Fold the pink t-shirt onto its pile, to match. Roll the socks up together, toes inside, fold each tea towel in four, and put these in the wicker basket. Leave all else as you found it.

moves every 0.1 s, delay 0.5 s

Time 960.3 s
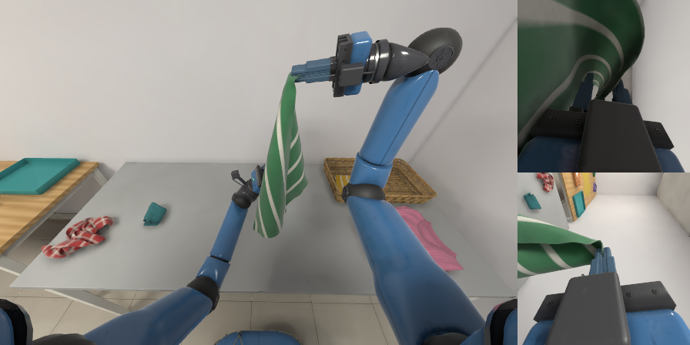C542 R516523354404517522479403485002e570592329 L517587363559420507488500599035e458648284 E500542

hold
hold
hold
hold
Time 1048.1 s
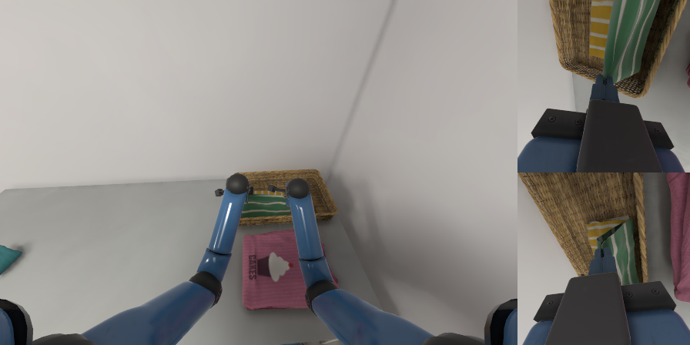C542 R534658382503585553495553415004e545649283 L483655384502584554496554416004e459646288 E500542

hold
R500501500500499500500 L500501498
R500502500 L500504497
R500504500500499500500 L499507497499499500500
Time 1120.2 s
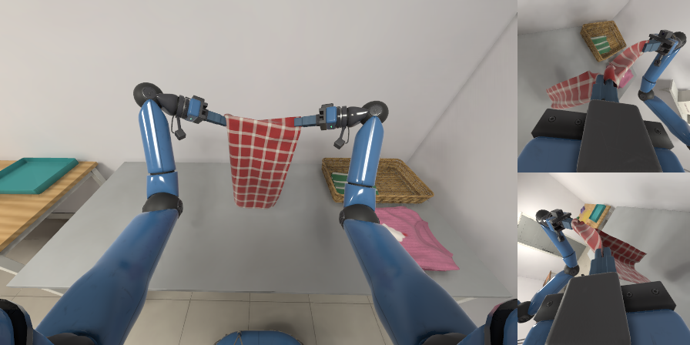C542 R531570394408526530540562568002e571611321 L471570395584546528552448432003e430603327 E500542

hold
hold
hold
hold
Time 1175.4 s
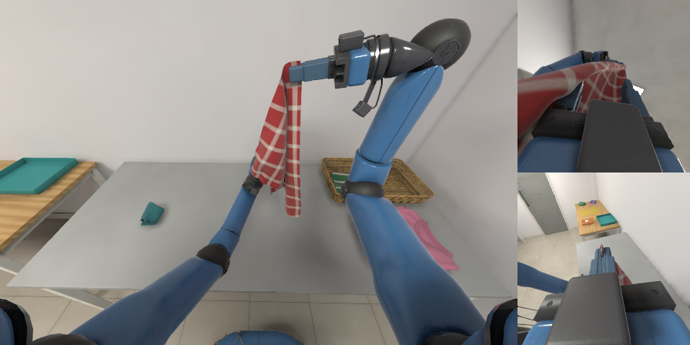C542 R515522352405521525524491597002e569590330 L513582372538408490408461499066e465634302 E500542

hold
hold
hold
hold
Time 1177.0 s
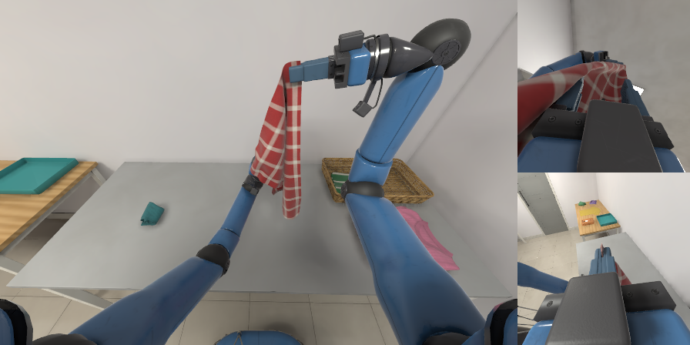C542 R515522352405521525524491597002e569590330 L513582372538408490408461499066e465634302 E500542

hold
hold
hold
hold
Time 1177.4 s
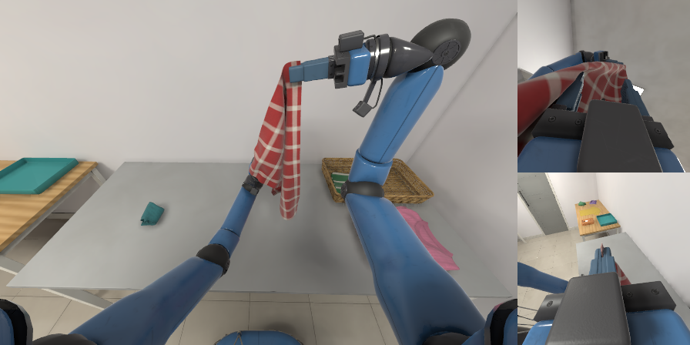C542 R515522352405521525524491597002e569590330 L513582372538408490408461499066e465634302 E500542

hold
hold
hold
hold
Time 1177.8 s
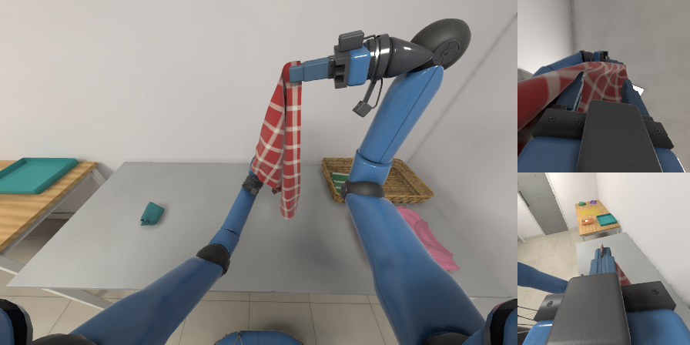C542 R515522352405521525524491597002e569590330 L513582372538408490408461499066e465634302 E500542

hold
hold
hold
hold
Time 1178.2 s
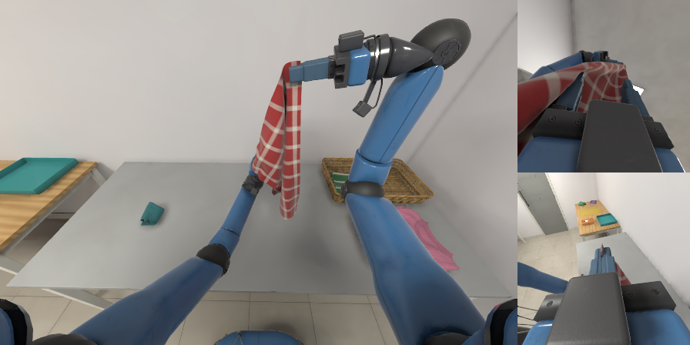C542 R515522352405521525524491597002e569590330 L513582372538408490408461499066e465634302 E500542

hold
hold
hold
hold
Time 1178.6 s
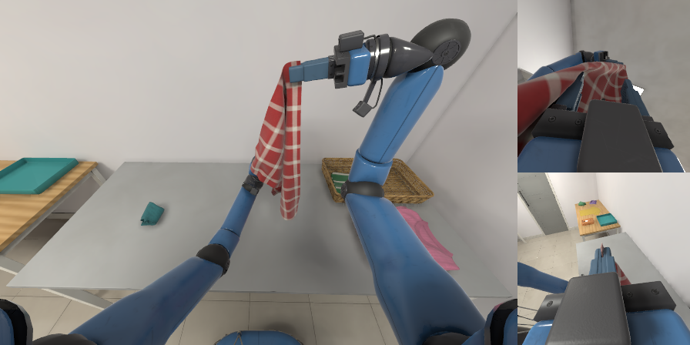C542 R515522352405521525524491597002e569590330 L513582372538408490408461499066e465634302 E500542

hold
hold
hold
hold
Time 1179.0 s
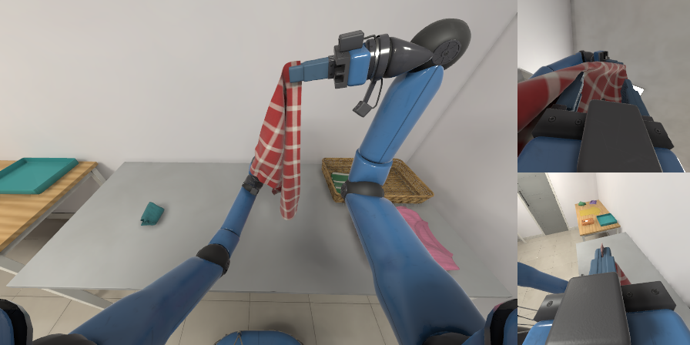C542 R515522352405521525524491597002e569590330 L513582372538408490408461499066e465634302 E500542

hold
hold
hold
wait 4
L499499499500501500526
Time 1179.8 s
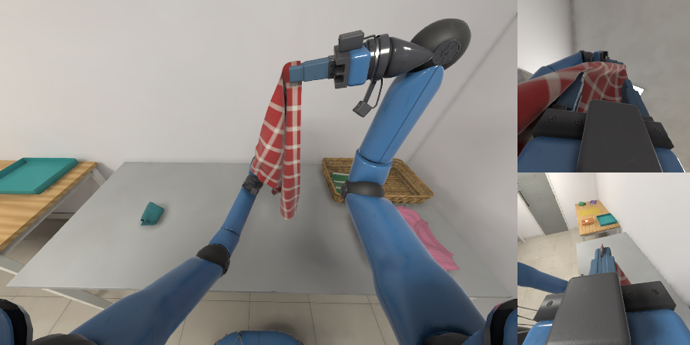C542 R515522352405521525524491597002e569590330 L513582372538408490408461499066e465634302 E500542

L498499499
L496500500
L495500500
L494500500
L493500499
L493501499
L493501500
L493501499
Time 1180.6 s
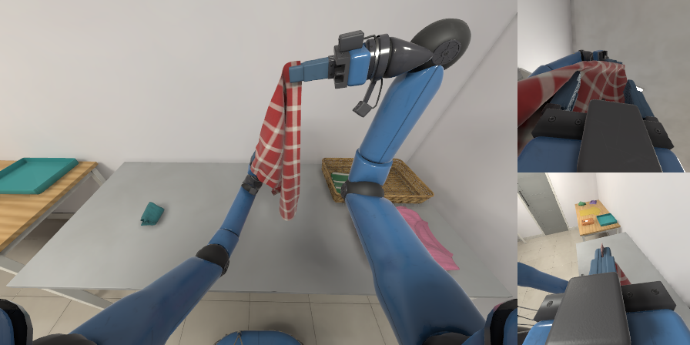C542 R515522352405521525524491597002e569590330 L512582372538408489408461500091e464635302 E500542

L493501498
L494501497
L495501495
L497501494
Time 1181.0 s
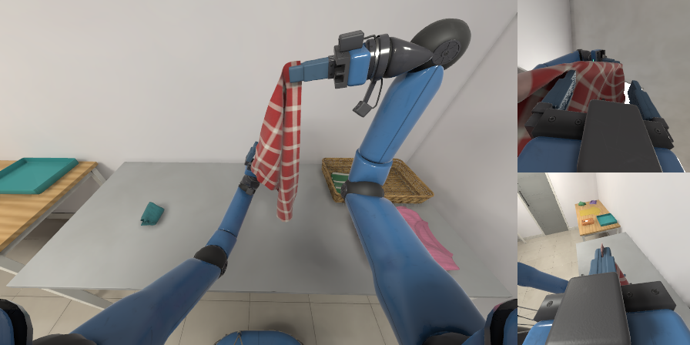C542 R515522352405521525524491597002e569590330 L509582372538408489408461500092e462635302 E500542

L498501493
L498501493
L499501493
L499501493
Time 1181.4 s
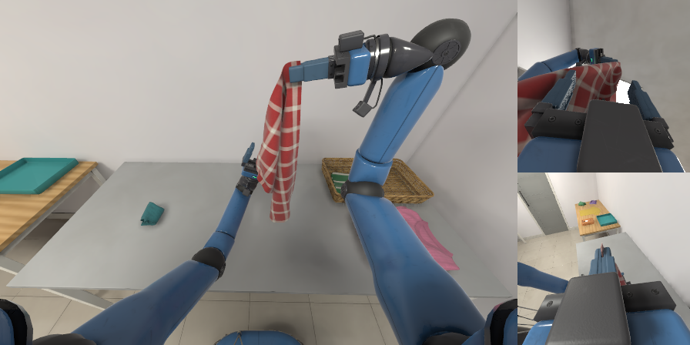C542 R515522352405521525524491597002e569590330 L506583371538408489408461500092e461637300 E500542

L499500494
L500499496
L500500497
hold
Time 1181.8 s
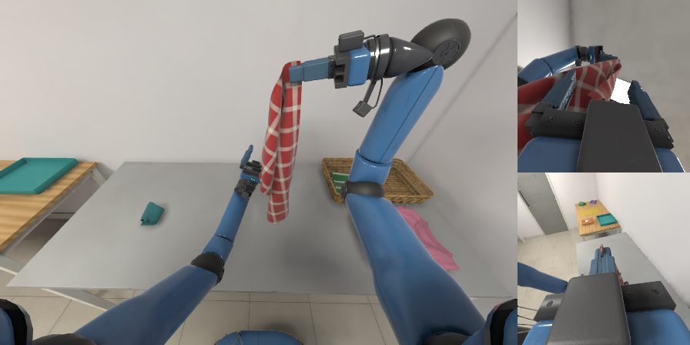C542 R515522352405521525524491597002e569590330 L505584368538408489408461500092e460640297 E500542

hold
hold
hold
hold
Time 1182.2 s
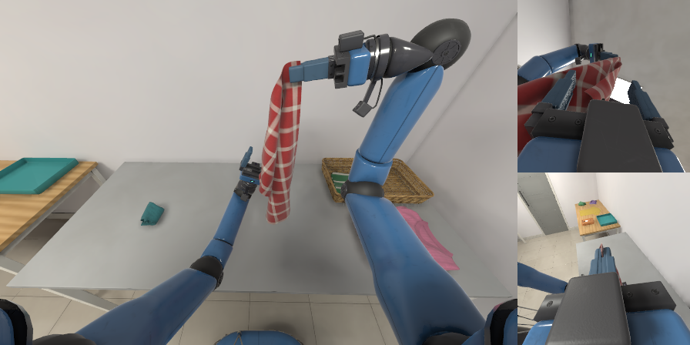C542 R515522352405521525524491597002e569590330 L505584366538408489408461500092e460641296 E500542

hold
hold
hold
hold
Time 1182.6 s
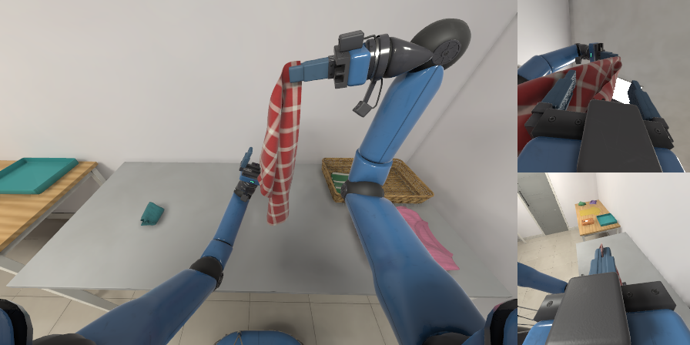C542 R515522352405521525524491597002e569590330 L505584366538408489408461500092e460641296 E500542

hold
hold
hold
hold
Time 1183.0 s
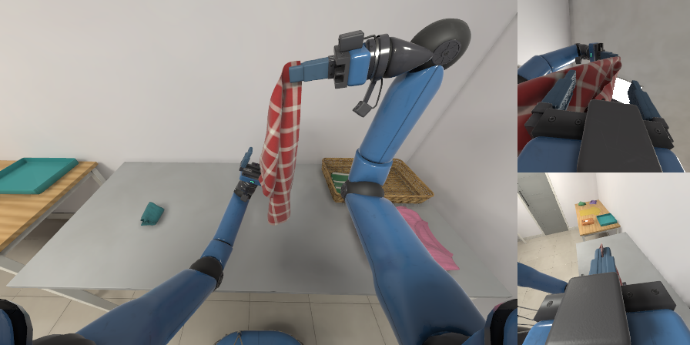C542 R515522352405521525524491597002e569590330 L505584366538408489408461500092e460641296 E500542

hold
hold
hold
hold
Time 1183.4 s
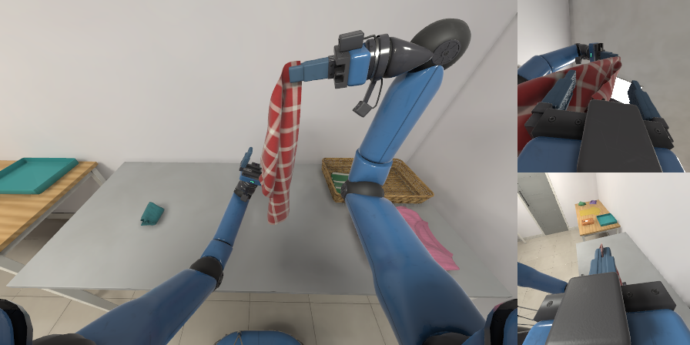C542 R515522352405521525524491597002e569590330 L505584366538408489408461500092e460641296 E500542

hold
hold
hold
hold
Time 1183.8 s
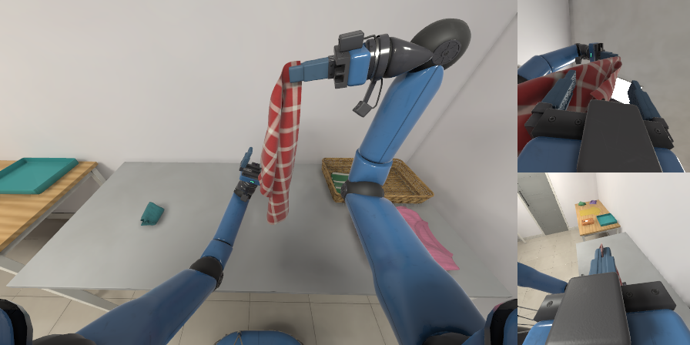C542 R515522352405521525524491597002e569590330 L505584366538408489408461500092e460641296 E500542

hold
hold
hold
hold
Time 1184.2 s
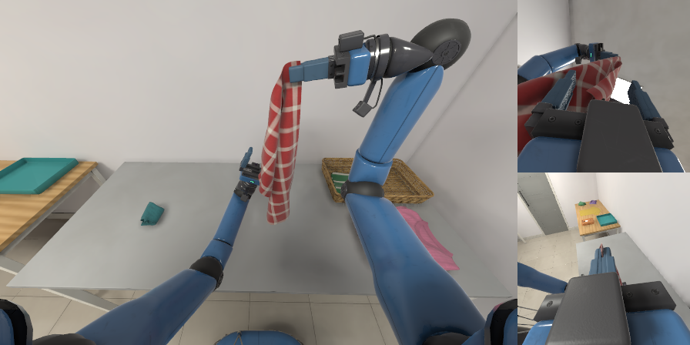C542 R515522352405521525524491597002e569590330 L505584366538408489408461500092e460641296 E500542

hold
hold
hold
hold
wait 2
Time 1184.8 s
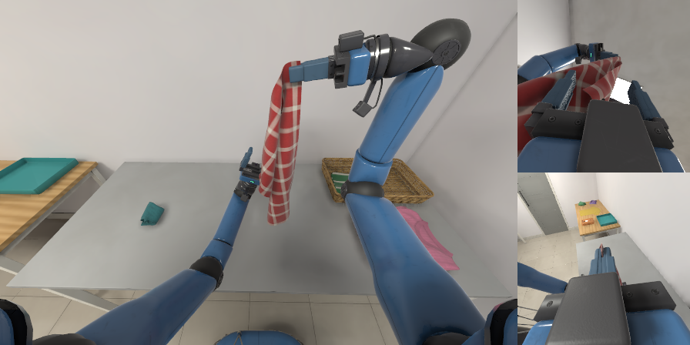C542 R515522352405521525524491597002e569590330 L505584366538408489408461500092e460641296 E500542

hold
hold
hold
hold
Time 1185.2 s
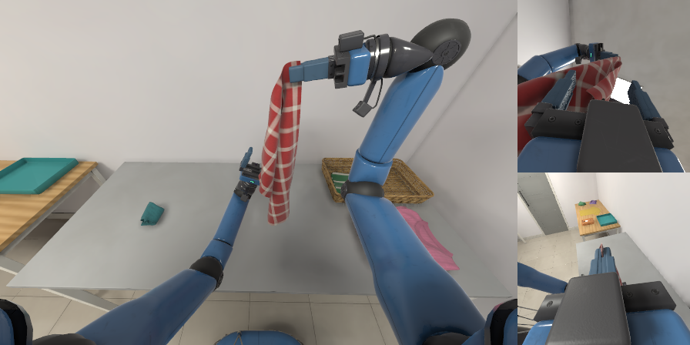C542 R515522352405521525524491597002e569590330 L505584366538408489408461500092e460641296 E500542

hold
hold
hold
hold
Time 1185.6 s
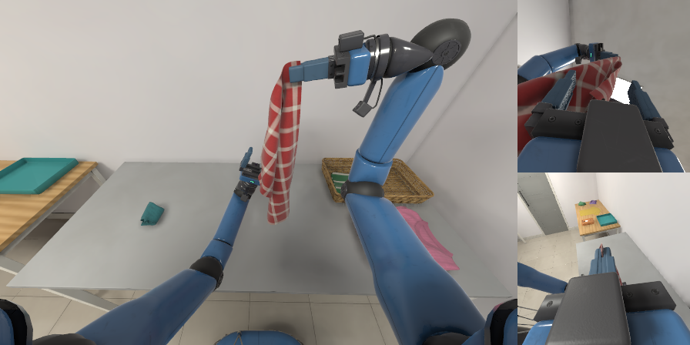C542 R515522352405521525524491597002e569590330 L505584366538408489408461500092e460641296 E500542

hold
hold
hold
hold
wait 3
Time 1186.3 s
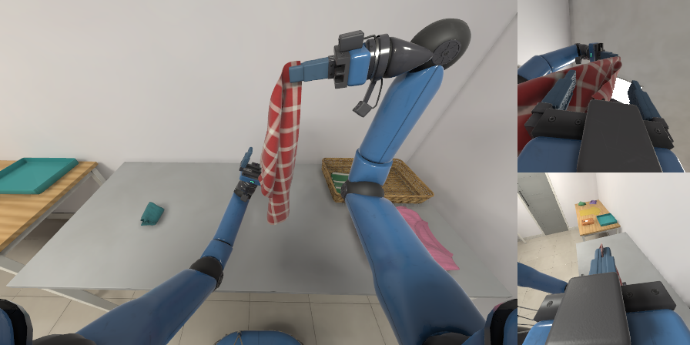C542 R515522352405521525524491597002e569590330 L505584366538408489408461500092e460641296 E500542

hold
hold
hold
hold
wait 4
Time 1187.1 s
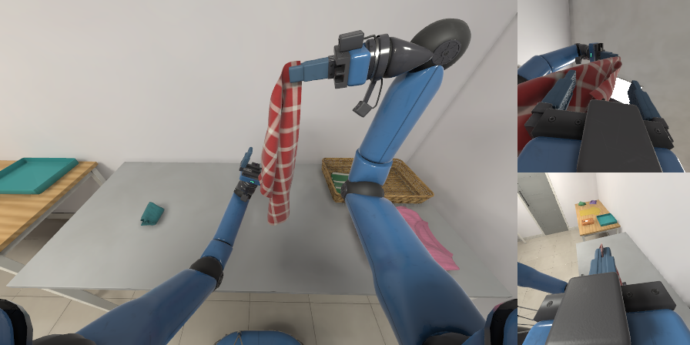C542 R515522352405521525524491597002e569590330 L505584366538408489408461500092e460641296 E500542

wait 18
L501499499500500500472
hold
L502500498
L503500497
L504500496
L504499496
L504499496
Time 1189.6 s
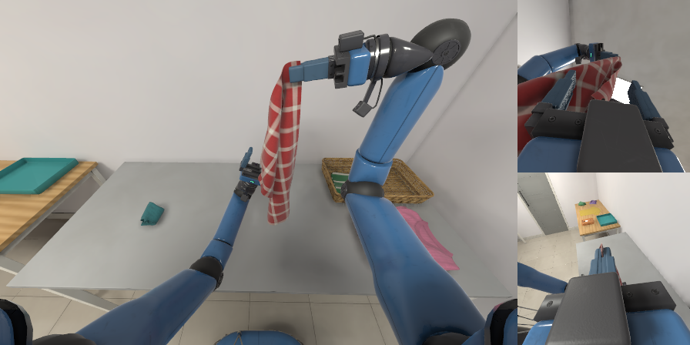C542 R515522352405521525524491597002e569590330 L505584366538408489408461500092e460641296 E500542

L504500496
L504500497
L503499497
L502499498
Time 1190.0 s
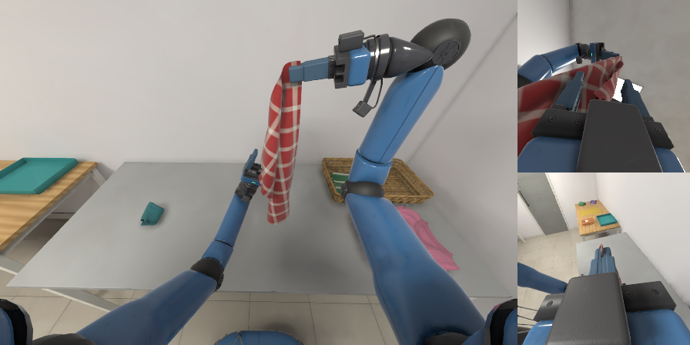C542 R515522352405521525524491597002e569590330 L507584365538408489408461500064e460642294 E500542

L501500498
L501500499
hold
hold
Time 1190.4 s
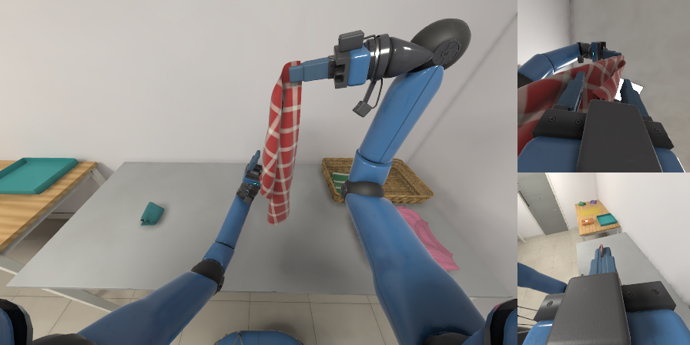C542 R515522352405521525524491597002e569590330 L508584363538408489408461500064e461642294 E500542

hold
hold
hold
hold
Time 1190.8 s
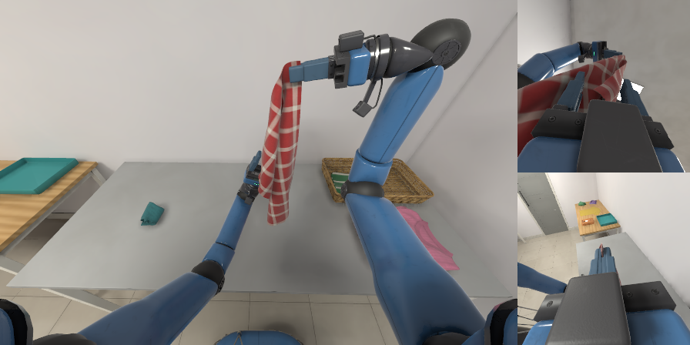C542 R515522352405521525524491597002e569590330 L509584363538408489408461500064e461642293 E500542

hold
hold
hold
hold
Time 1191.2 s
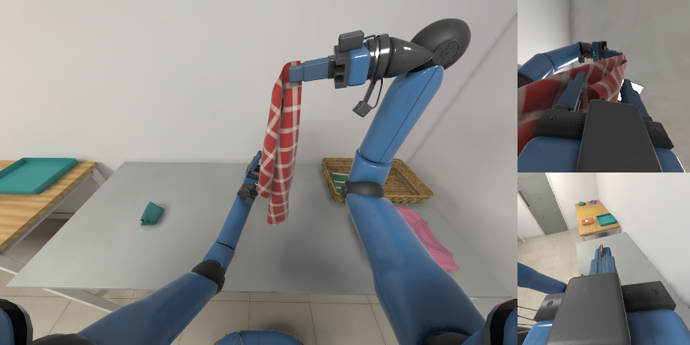C542 R515522352405521525524491597002e569590330 L509584363538408489408461500064e461642293 E500542

hold
hold
hold
hold
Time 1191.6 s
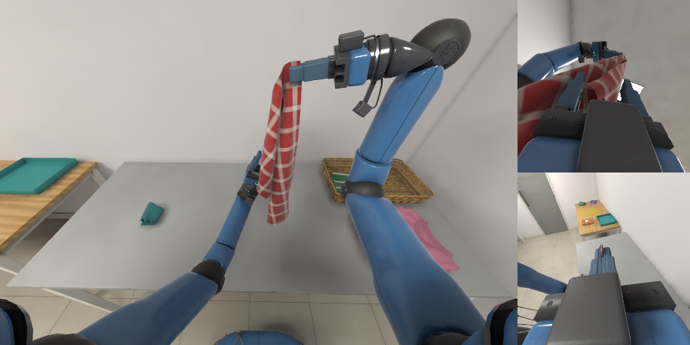C542 R515522352405521525524491597002e569590330 L509584363538408489408461500064e461642293 E500542

hold
hold
hold
hold
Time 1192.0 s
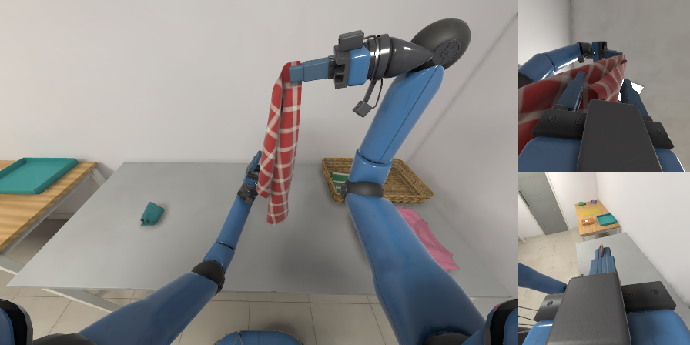C542 R515522352405521525524491597002e569590330 L509584363538408489408461500064e461642293 E500542

hold
hold
hold
hold
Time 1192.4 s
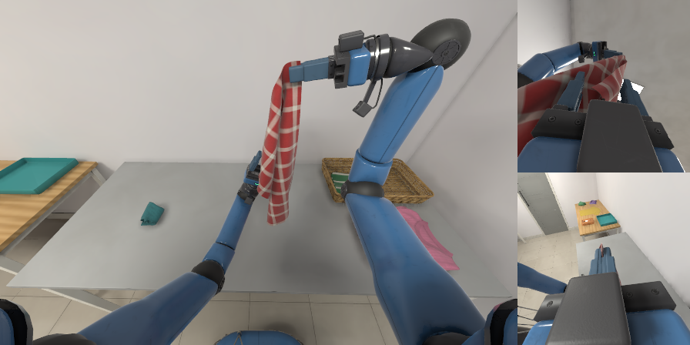C542 R515522352405521525524491597002e569590330 L509584363538408489408461500064e461642293 E500542

hold
L500500499500500500488
L500500499499501500500
L500499500499503500500
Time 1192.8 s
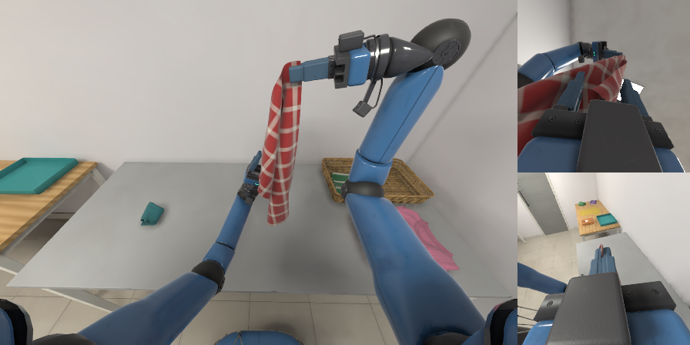C542 R515522352405521525524491597002e569590330 L509584363538408489408461500064e461642293 E500542

L500499500498505501500
L501499500498506501500
L501500500498506501500
L501499500497506500500
L501499500497506500500
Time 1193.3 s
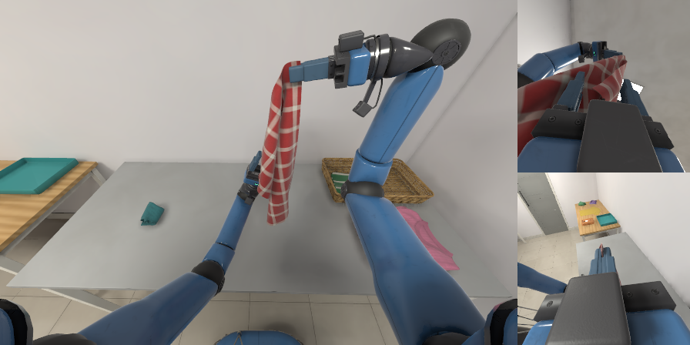C542 R515522352405521525524491597002e569590330 L509584363538408489408461502052e461642293 E500542

L501499500497507501500
L501499500497507501500
L501499500498506501500
L501499500498506501500
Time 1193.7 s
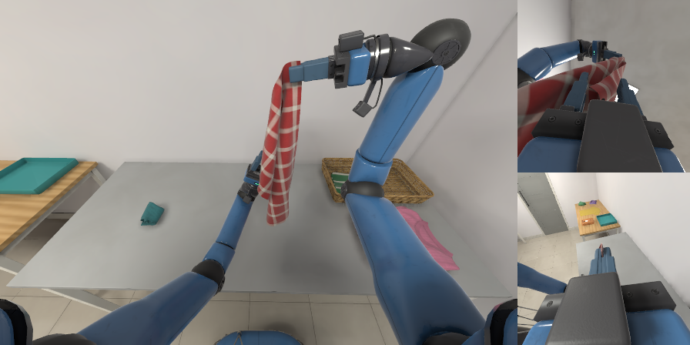C542 R515522352405521525524491597002e569590330 L509584363539408489409460511052e461642294 E500542

L500499500497507501500
L501500500497507501500
L501500500498505500500
L501499500498504500500
